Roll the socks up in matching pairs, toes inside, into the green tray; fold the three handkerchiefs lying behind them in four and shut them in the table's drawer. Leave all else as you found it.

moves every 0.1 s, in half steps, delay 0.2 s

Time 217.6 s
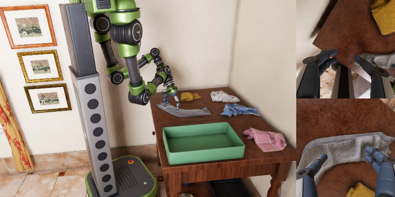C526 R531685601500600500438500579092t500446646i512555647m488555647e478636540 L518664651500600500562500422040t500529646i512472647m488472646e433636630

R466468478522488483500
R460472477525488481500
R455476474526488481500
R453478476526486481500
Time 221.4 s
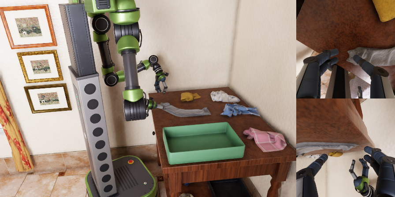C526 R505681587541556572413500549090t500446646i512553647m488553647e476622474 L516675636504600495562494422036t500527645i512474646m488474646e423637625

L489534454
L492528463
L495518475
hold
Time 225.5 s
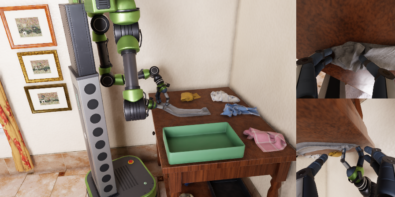C526 R505681587541556572413500549090t500446646i512553647m488553647e476622474 L517690623505600494562493422064t500541646i512460647m488460647e419637623

L491500505498500498500t500489498i500510499m500510499
L493500507t500500501i500503500m500503500
L493498507498500498500t500493499i500505499m500505499
L493498507t500483496i500513498m500513498
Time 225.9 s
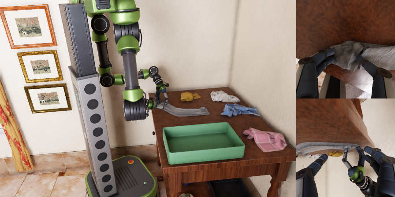C526 R505681587541556572413500549090t500446646i512553647m488553647e476622474 L516691624506600493562491422048t500532645i512467646m488467646e418637623

L493498507498500498500t500472491i500521495m500521495
L493500507498500498500t500472489i500523494m500523494
L493500507496500498500t500483494i500516496m500516496
L493500507496500498500t500496501i500507500m500507500
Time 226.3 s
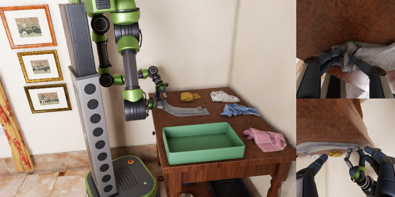C526 R505681587541556572413500549090t500446646i512553647m488553647e476622474 L515690625506600493562490422013t500512640i512482643m488482643e417637623

L493498507496500498500t500501504i500501502m500503501
L493498507496500498500t500505504i500498502m500499501
L493498507496500498500t500510505i500494503m500495502
L493500507497500496500t500514505i500491503m500492503
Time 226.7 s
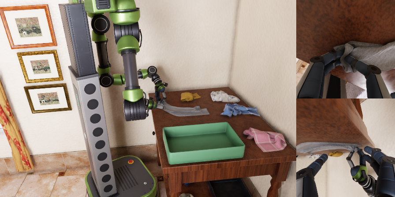C526 R505681587541556572413500549090t500446646i512553647m488553647e476622474 L514691626508599491562488422000t500506640i512490643m488489644e416637622

L493500507497500496500
Li500495501
hold
hold
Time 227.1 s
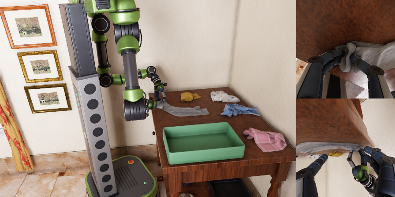C526 R505681587541556572413500549090t500446646i512553647m488553647e476622474 L514691627510599489562485423020t500519645i512482646m488482646e415637622

hold
L496494500493500495500t500503500i500497500m500497500
L494488497487500490500t500505500i500496500m500495500
L495482495485500490500t500506500i500495500m500494500
L499476494487502490500t500504500m500496500
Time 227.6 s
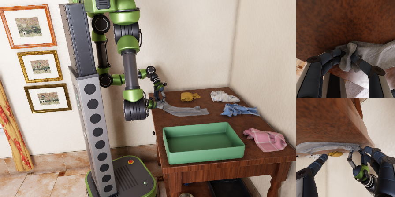C526 R505681587541556572413500549090t500446646i512553647m488553647e476622474 L513690627511599487561483423025t500522645i512479646m488480647e415637622

L503474492487502490500t500504500i500495500m500495500
L507474489487500490500t500504500i500495500m500496500
L510480487483500488500t500504500m500496500
L510486485484500486500t500504500i500496500m500496500
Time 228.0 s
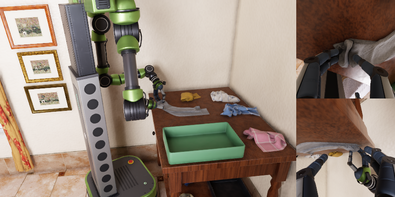C526 R505681587541556572413500549090t500446646i512553647m488553647e476622474 L514687626516597479560474424036t500527645i512474646m488474647e413637621

L510494485484500486500
L508502487485500488500
L505510493
L502514496
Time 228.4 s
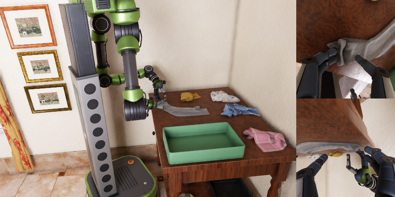C526 R505681587541556572413500549090t500446646i512553647m488553647e476622474 L516685623523593471558463427045t500532645i512470647m488470647e413637621

hold
hold
L498502500
hold
